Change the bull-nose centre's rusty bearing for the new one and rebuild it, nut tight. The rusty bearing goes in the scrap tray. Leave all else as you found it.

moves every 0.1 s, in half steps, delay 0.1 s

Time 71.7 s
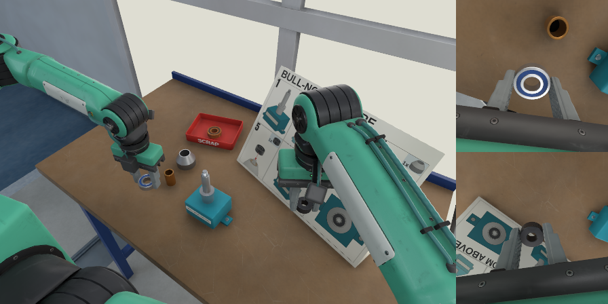C544 R532619334500600500400500506029e553581245 L447643375500600500593500464045e364579416

L540404486
L555410483
L570424479
L582440475
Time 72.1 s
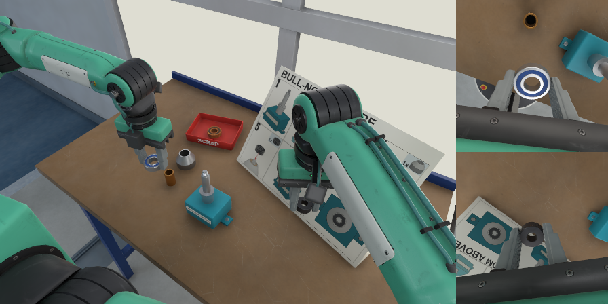C544 R532619334500600500400500506029e553581245 L458624372500600500593500464045e374570412

L592460474
L596476473
L589494474
L576508477
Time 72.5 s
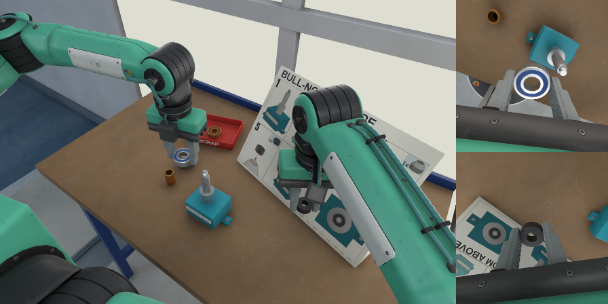C544 R532619334500600500400500506029e553581245 L478619367499600500593501464045e392567402

L547522486
L521528494
L502520499
hold
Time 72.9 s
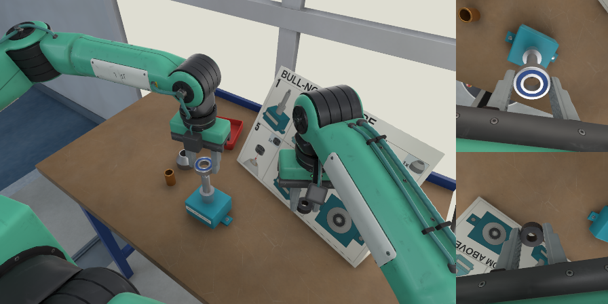C544 R532619334500600500400500506029e553581245 L485624365500600500593500464045e398570399

hold
hold
L499508498
L497516500
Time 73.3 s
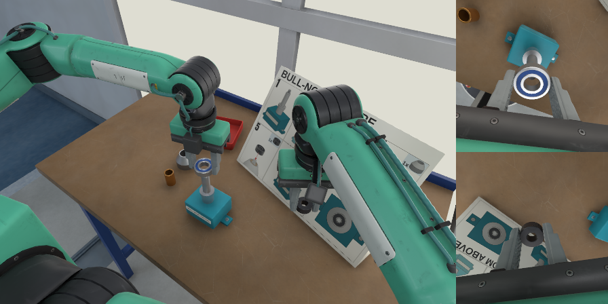C544 R532619334500600500400500506029e553581245 L485625365500600500593500464045e398571399

L497522500
L496522498
L496530498
L497538500
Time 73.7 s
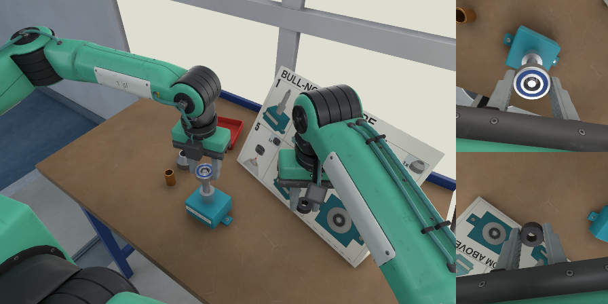C544 R532619334500600500400500506029e553581245 L484630365500600500593500464045e398574400

L497548500
L497552500
L497544500
L499530498
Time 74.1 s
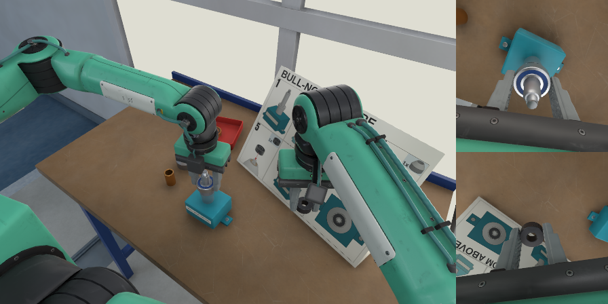C544 R532619334500600500400500506029e553581245 L485641365500600500593500464045e399579400

L496514498
L496504498
L497500500
hold
L499500498500500500526
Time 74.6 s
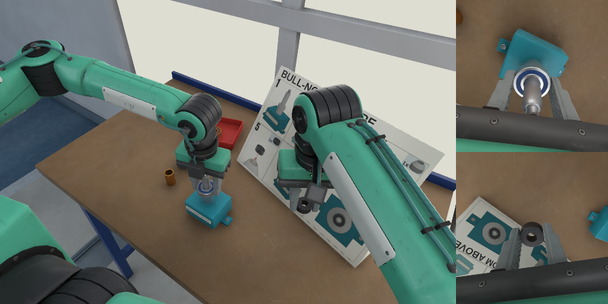C544 R532619334500600500400500506029e553581245 L484643365500600500593500464045e399580401

hold
hold
L497498500
L497494500
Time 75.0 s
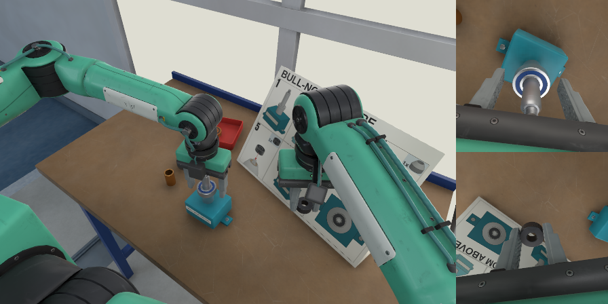C544 R532619334500600500400500506029e553581245 L485643365500600500593500464071e399580400

L497470500
L497442500
L496416498
L494408499
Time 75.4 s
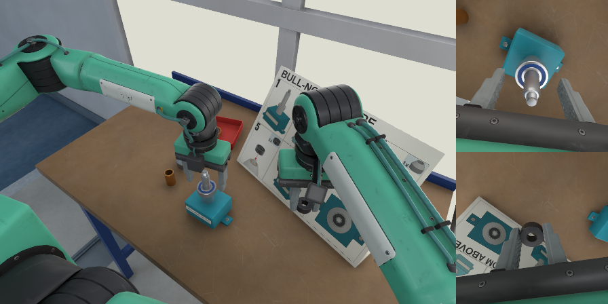C544 R532619334500600500400500506029e553581245 L485633365500600500593500464071e398575400

L488422507e492456496
L476446518500500500480
L451472538
L429492558
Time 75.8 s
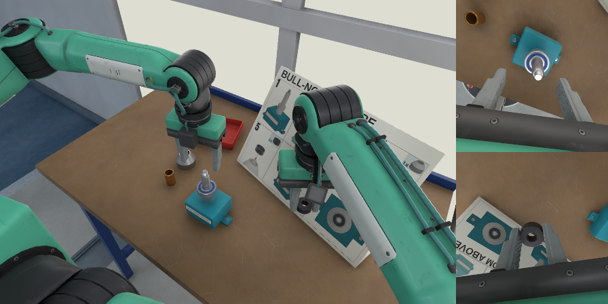C544 R532619334500600500400500506029e553581245 L481621368500600500593500464057e396568400

L414512569
L416530568
L425554561
L438574551
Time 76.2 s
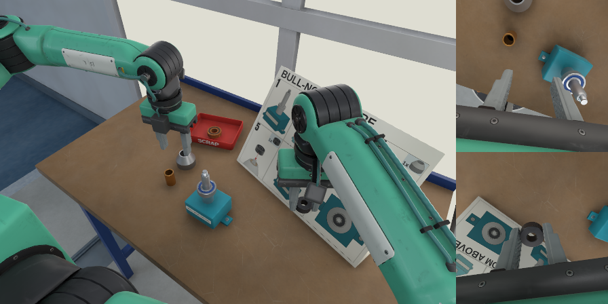C544 R532618334500600500400500506029e553581245 L463627383500600500593500464051e375572412

L454590536
L470596521
L485582509
L492558503
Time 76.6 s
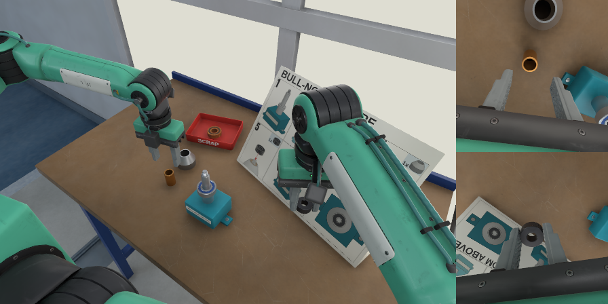C544 R532619334500600500400500506029e553581245 L456646389500600500593500464051e368583416

L497528500
hold
hold
hold
L497522500
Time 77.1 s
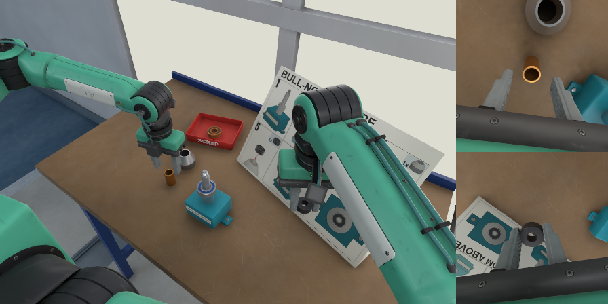C544 R532619334500600500400500506029e553581245 L456650389500600500593500464051e368585416

L497544500
L497548500
L497534500
L497518500
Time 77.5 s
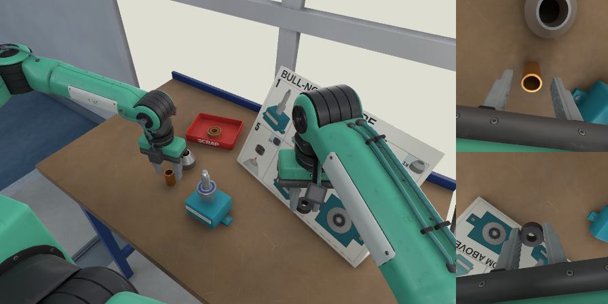C544 R532619334500600500400500506029e553581245 L456658389500600500593500464051e368590416

hold
hold
L498498497500500500460
L498498497500500500460
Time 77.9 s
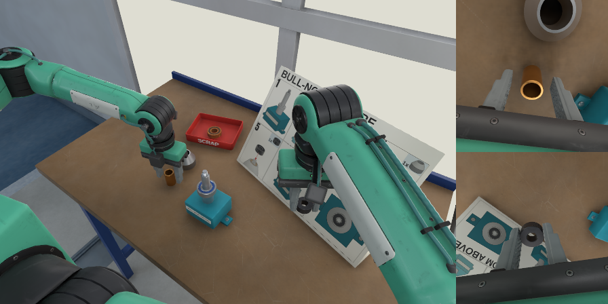C544 R532619334500600500400500506029e553581245 L456660389500600500593500464049e368590416

L497498500500500500461
hold
hold
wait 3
L499474498e502478499
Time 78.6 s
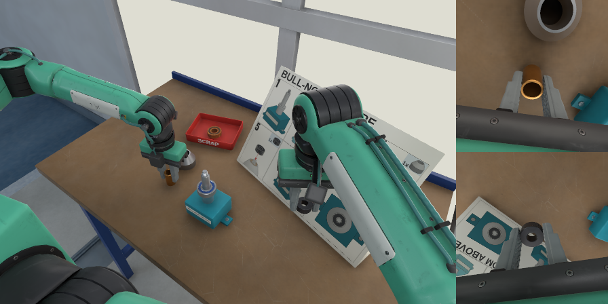C544 R532619334500600500400500506029e553581245 L456660389499600500593501464026e368590416

L498446497e502468499
L501418494e499458498
L502404493e502452496
L510398490e511448491
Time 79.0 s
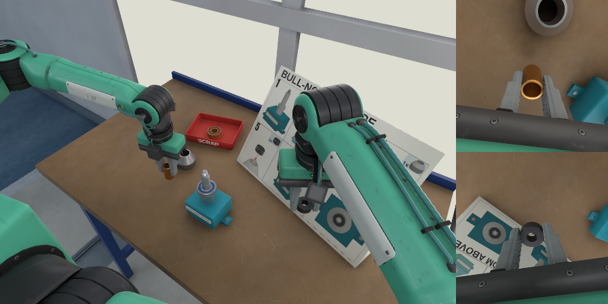C544 R532618334500600500400500506029e553581245 L457648388500600500593500464026e368582415

L518398484e520446487
L526402475
L534410466
L547420456
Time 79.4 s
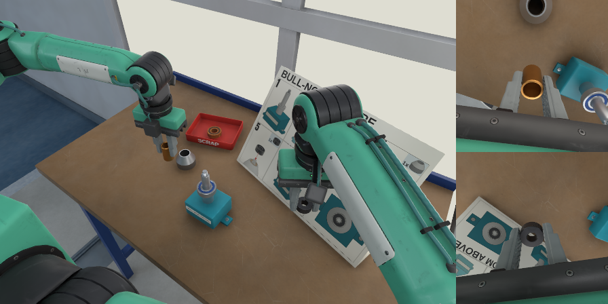C544 R532619334500600500400500506029e553581245 L461627385499600500593500464026e374571412

L558436447
L567456440
L570474438
L563492441
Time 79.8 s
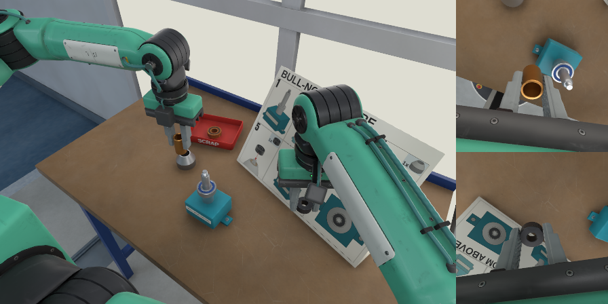C544 R532619334500600500400500506029e553581245 L475615374499600500593501464026e389565403

L550508451
L529522469
L512526486
L502518496
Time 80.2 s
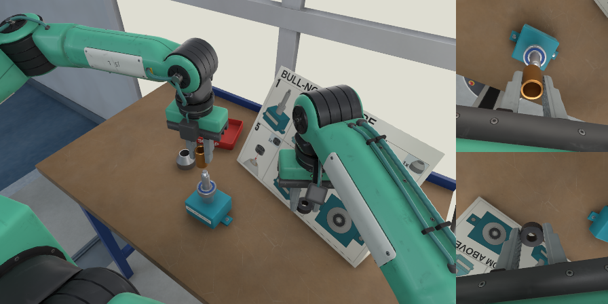C544 R532619334500600500400500506029e553581245 L484618365499600500593501464026e398567399

hold
hold
hold
hold
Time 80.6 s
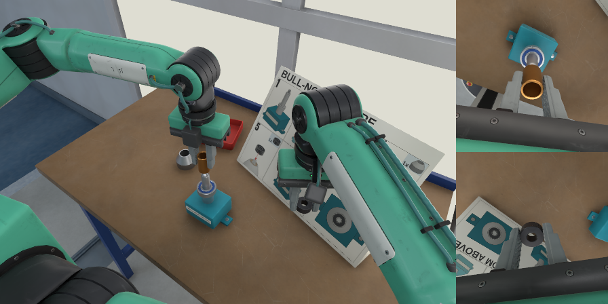C544 R532619334500600500400500506029e553581245 L484620365500600500593500464026e398568398

L497506500
L497514500
L496518498
L496518498
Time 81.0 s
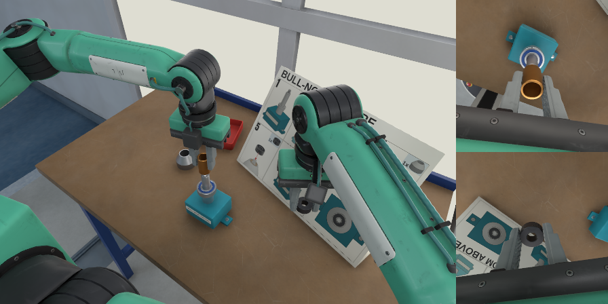C544 R532619334500600500400500506029e553581245 L485621365500600500593500464026e398568399

L496522498
L499528498
L499538498
L497544500
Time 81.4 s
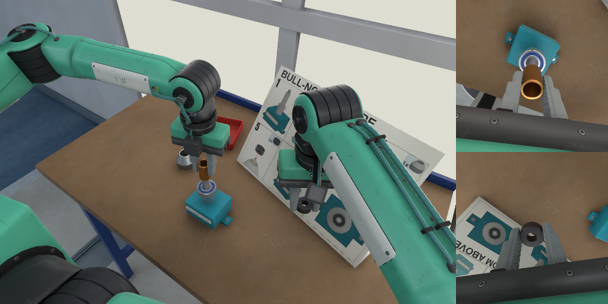C544 R532619334500600500400500506029e553581245 L485628365499600500593500464026e398572399

L496538498
L497524500
hold
hold
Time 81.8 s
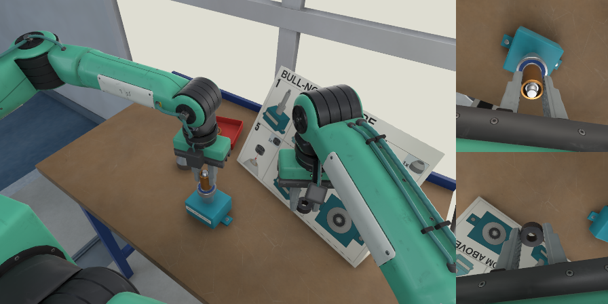C544 R532619334500600500400500506029e553581245 L484635365499600500593501464026e399575400

L496500498
hold
L496500498500500500526
hold
L499500498
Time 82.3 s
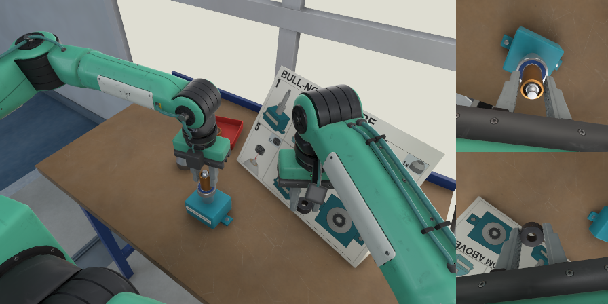C544 R532619334500600500400500506029e553581245 L484635365500600500593500464052e398576400

hold
L497494500
L496470498
L497446500
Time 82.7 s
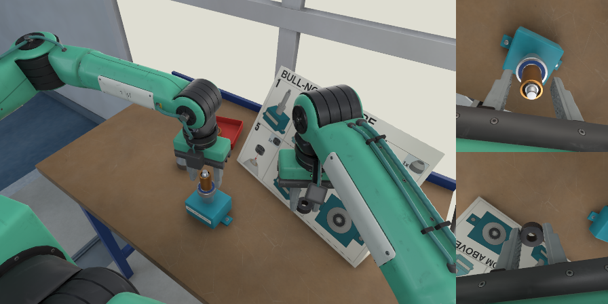C544 R532619334500600500400500506029e553581245 L484633365500600500593500464052e398575400

L497436502
L493440511500500500530
L478456537
L466474567
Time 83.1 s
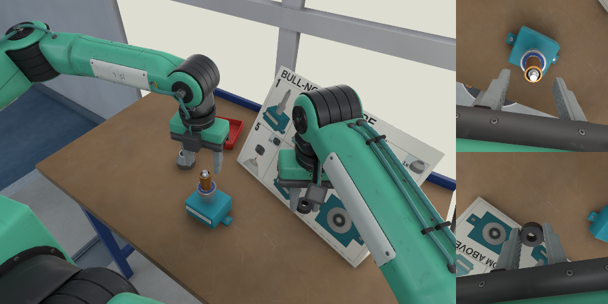C544 R532619334500600500400500506029e553581245 L483621368500600500593500464079e396569400

L457492592
L452506601
L452520601e440512534
L454532597
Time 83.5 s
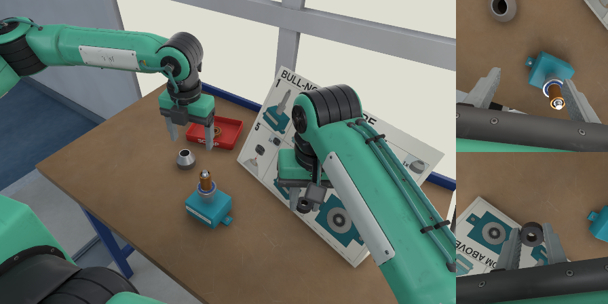C544 R532619334500600500400500506029e553581245 L474623388500600500593500464082e383571408

L458552589
L463572577
L471586558502500499500
L481592538
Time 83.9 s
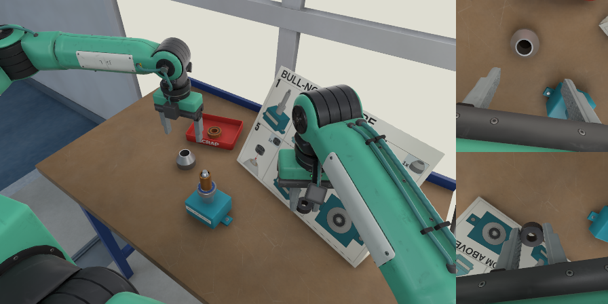C544 R532619334500600500400500506029e553581245 L467634403499600500593500464082e375576412

L489580519
L495558506
L497528500
hold
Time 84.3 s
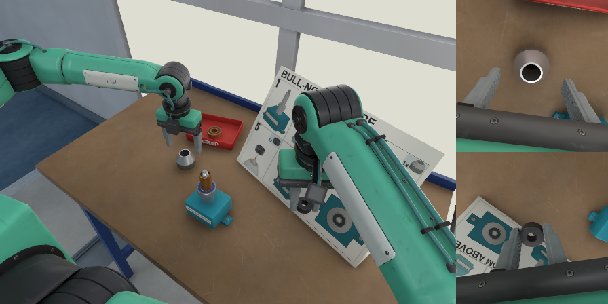C544 R532619334500600500400500506029e553581245 L465650407500600500593500464082e373586414

hold
hold
hold
L497518500
L496540501
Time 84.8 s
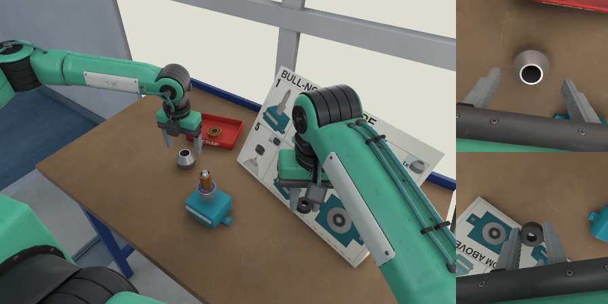C544 R532619334500600500400500506029e553581245 L465650407500600500593500464082e373586414

L496552501
L497550500
L499540498
L499526498
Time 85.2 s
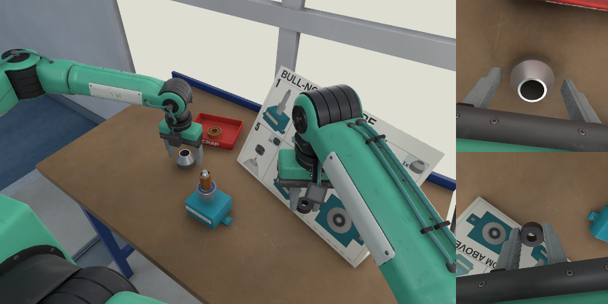C544 R532619334500600500400500506029e553581245 L465662407500600500593501464082e373592414

L497512500
hold
hold
L498498497500500500460
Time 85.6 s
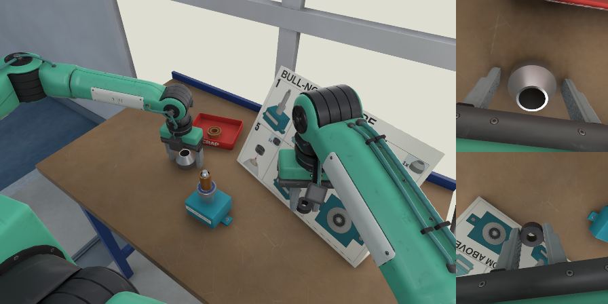C544 R532619334500600500400500506029e553581245 L465664408500600500593500464082e373593414

L499498498500500500460
L499498498500500500460
L497498500500500500460
L497498500500500500490
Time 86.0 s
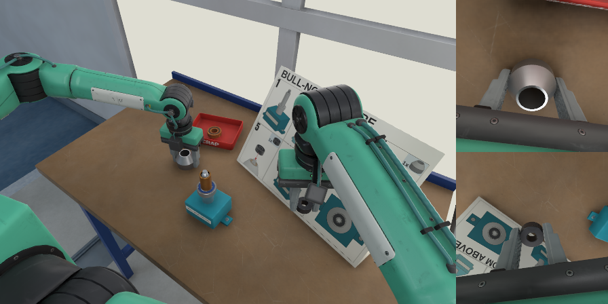C544 R532619334500600500400500506029e553581245 L465664408500600500593501464057e374593414

L497498500500500500490
L497498500500500500490
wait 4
L498470497
L498440497
L502406493
L503390485
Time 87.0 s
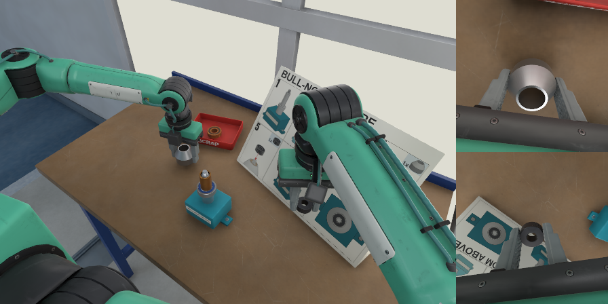C544 R532619334500600500400500506029e553581245 L465654407499600500593501464057e373588414

L508384474
L513388465
L519398450
L526410436e537448476
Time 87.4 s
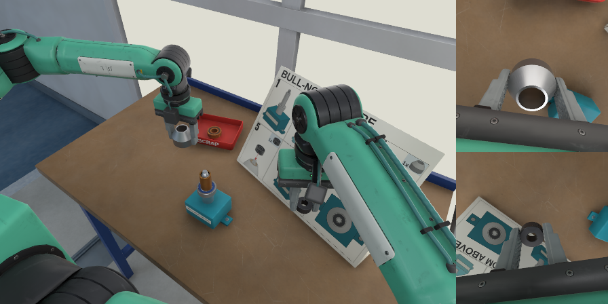C544 R532619334500600500400500506029e553581245 L468631400500600500593500464057e376576412

L533428421e546456472
L537444411e554468468
L539462401e563478464
L541476400e563484461
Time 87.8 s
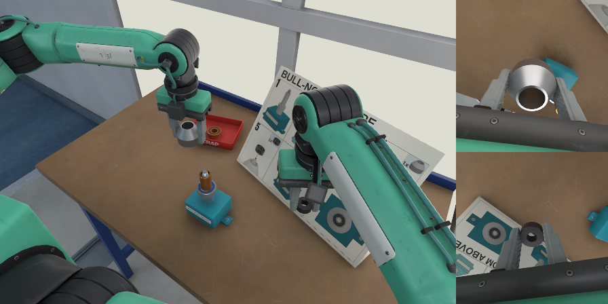C544 R532619334500600500400500506029e553581245 L477620382499600500593501464057e387568406

L539492406e562496462
L533506419e553502467
L519518447e538510478
L508524474e518514491
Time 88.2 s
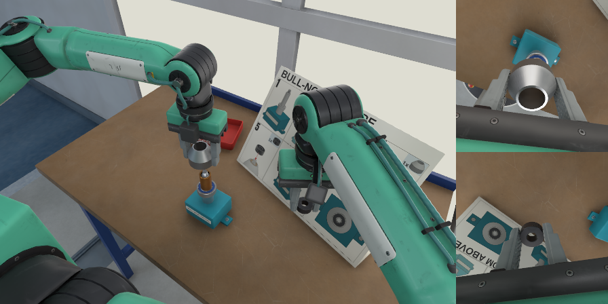C544 R532619334500600500400500506029e553581245 L484620366499600500593501464057e396568400

L499516493e506510498
hold
hold
hold
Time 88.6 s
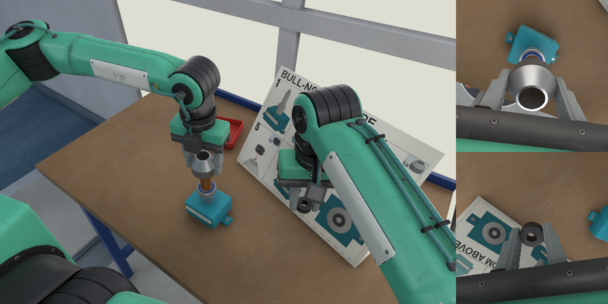C544 R532619334500600500400500506029e553581245 L484624365500600500593500464057e398569399

hold
L497504500
L497512500
L496516498
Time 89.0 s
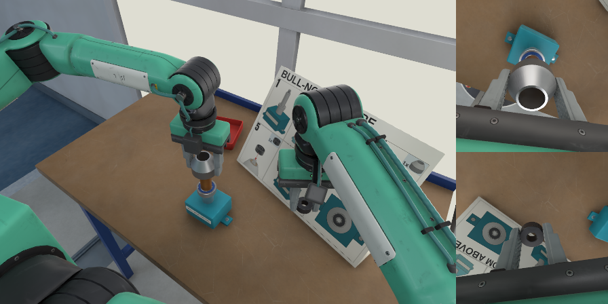C544 R532619334500600500400500506029e553581245 L484625365500600500593500464057e398569399

L496516498
L497520500
L499526498
L498534497
